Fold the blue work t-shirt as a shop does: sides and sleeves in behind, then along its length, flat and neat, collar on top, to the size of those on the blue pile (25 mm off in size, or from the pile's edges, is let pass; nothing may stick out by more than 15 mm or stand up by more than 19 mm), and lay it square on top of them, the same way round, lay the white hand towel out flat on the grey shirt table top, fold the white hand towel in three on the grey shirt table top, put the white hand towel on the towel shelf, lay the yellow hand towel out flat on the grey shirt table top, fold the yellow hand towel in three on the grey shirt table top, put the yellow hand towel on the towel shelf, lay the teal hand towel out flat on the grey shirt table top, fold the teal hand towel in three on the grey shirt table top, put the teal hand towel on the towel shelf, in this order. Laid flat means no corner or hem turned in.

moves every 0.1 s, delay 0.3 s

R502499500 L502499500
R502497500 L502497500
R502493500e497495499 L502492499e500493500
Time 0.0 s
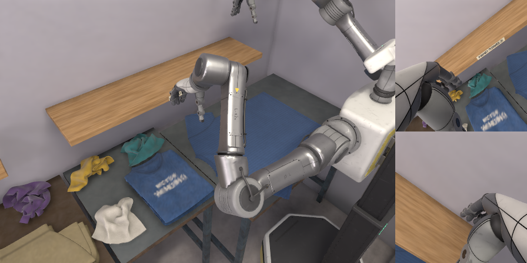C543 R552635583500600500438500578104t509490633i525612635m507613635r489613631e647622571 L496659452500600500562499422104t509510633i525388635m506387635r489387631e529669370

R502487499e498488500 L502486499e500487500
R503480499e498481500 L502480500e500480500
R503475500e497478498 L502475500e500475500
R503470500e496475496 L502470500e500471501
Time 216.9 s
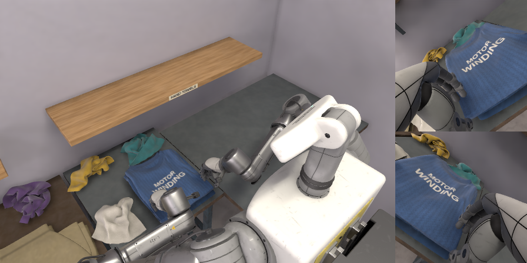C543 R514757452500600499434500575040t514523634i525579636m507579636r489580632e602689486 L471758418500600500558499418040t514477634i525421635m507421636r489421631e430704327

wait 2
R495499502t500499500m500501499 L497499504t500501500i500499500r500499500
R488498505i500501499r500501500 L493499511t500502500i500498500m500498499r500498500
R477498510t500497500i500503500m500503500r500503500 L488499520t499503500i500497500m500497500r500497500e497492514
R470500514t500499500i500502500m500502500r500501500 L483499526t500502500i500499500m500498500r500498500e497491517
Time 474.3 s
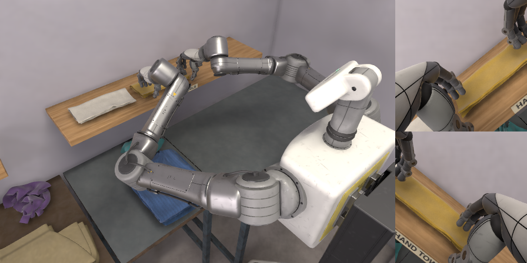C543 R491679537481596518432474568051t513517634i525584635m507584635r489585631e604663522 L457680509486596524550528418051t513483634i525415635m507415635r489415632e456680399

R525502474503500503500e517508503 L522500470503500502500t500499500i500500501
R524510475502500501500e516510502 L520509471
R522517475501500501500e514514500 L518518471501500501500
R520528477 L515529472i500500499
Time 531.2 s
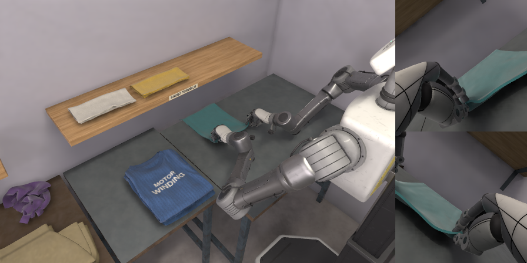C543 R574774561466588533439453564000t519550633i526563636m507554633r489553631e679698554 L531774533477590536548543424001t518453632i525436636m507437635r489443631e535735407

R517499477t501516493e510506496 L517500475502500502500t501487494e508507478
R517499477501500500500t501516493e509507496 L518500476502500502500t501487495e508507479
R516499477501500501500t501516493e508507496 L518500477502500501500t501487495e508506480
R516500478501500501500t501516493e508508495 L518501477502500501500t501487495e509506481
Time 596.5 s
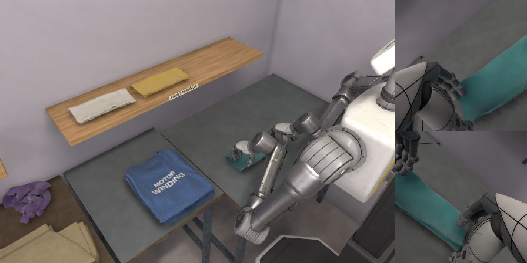C543 R598768518497600501433497574047t513519634i525583635m507582635r488583631e687702551 L555772496504600496558494419046t513481634i525418635m507418635r489417632e549744394

L496508504499500499500
L496505504
L496502505500500500500
L495500505
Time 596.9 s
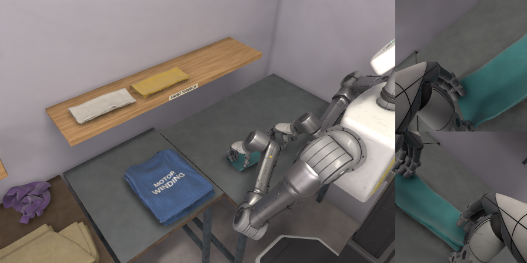C543 R598768518497600501433497574047t513519634i525583635m507582635r488583631e687702551 L553776498507599492559489420046t513481634i525418635m507418635r489417632e548743396

L494500506
L494500506
L495500506
L496499506
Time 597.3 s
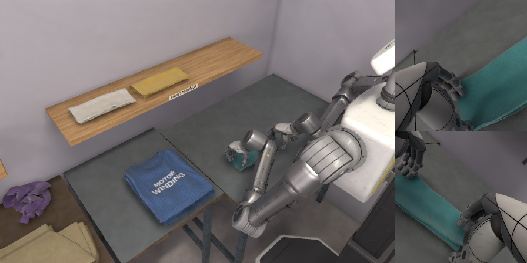C543 R598768518497600501433497574047t513519634i525583635m507582635r488583631e687702551 L551777501507599492559489420046t513481634i525418635m507418635r489417632e547743399

L496499506
L497499504
L498499502
L500495499501500501500
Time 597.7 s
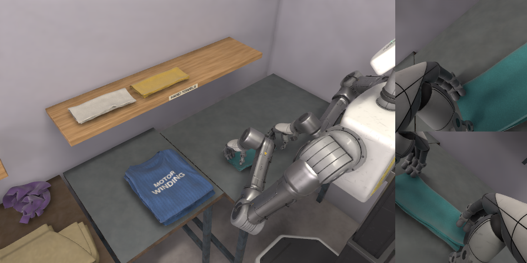C543 R598768518497600501433497574047t513519634i525583635m507582635r488583631e687702551 L549777504507599492558489420046t513481634i525418635m507418635r489417632e547742401

L501490497502500502500
L501487496503500502500
L503485495504500502500
L507486493504500503500e499500494
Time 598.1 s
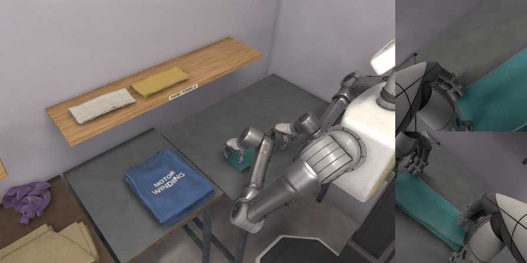C543 R598768518497600501433497574047t513519634i525583635m507582635r488583631e687702551 L548775504506600493559491419046t513481634i525418635m507418635r489417632e546742401

L510488491503500503500
L511491491503500502500
L510494491502500501500
L506497494501500501500
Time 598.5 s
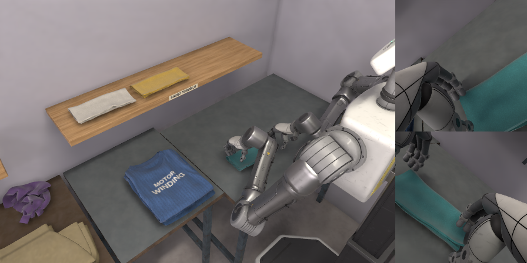C543 R598768518497600501433497574047t513519634i525583635m507582635r488583631e687702551 L551770502502600498559497419046t513481634i525418635m507418635r489417632e546742398

hold
hold
hold
hold
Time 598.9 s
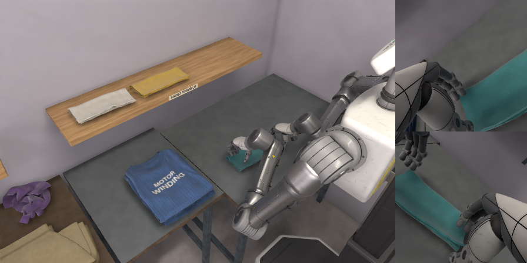C543 R599768518497600501433497574047t513519634i525583635m507582635r488583631e687702551 L553768500500600500559500419046t513481634i525418635m507418635r489417632e548743396

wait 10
R500500500501500500500 L502500497501501501500
R499502502502500501500 L505502496502501501500
R496505503503500503500 L509504494504502502500
R495508504504501504500 L512507493505503503500m500499500
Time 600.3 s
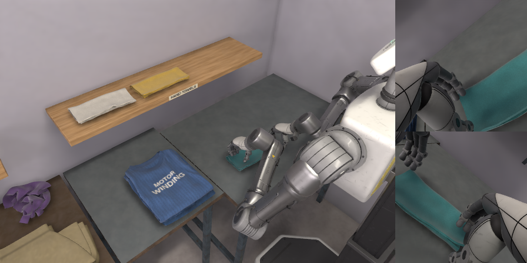C543 R598768518497600502433497574047t513519634i525583635m507582635r488583631e687702551 L553768500500600500559500419046t513481634i525418635m507418635r489417632e548743396

R495509504504501504500 L512509493506504504500
R495509504504501504500 L511510494506504504500i500499500r500499500
R495510504505501504500 L509511495506504504500
R496511503505501504500 L507512496506504504500
